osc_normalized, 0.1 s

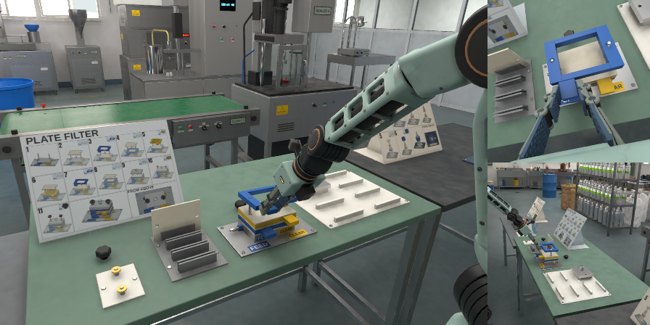R 549 0 125, 59 -1 -81, -8 -100 -5, 31. Base. Camera -54 510 577, 76 -52 -39, -56 -83 2

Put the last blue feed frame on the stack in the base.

[0.001, -0.001, -0.016, 0.000, 0.000, 0.000, 1.00, 0.000, 0.000, 0.000]
